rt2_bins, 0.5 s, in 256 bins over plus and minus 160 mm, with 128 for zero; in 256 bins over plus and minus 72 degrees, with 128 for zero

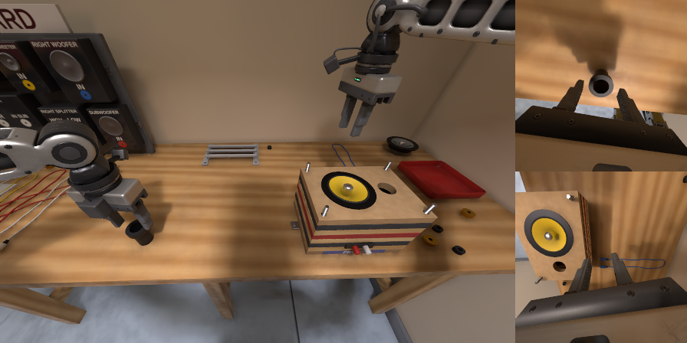R 520 -229 1115, 0 0 -100, 97 23 0, 37. L 354 289 957, -1 1 -100, -8 -100 0, 62. Base. Head 0 40. Camera 125 0 1304, 77 0 -64, 0 -100 0

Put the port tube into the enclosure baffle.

0 128 128 128 128 128 128 170 128 128 117 128 128 128 112 128 128 128 128 128
